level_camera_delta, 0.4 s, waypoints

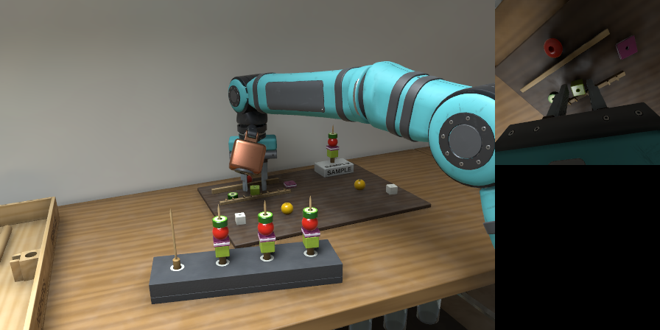R -1 385 981, 0 100 0, 100 0 -2, 35. Base. Camera 419, -2 32 95, 100 5 0

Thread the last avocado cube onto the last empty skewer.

R500501500500500500484 B500500500
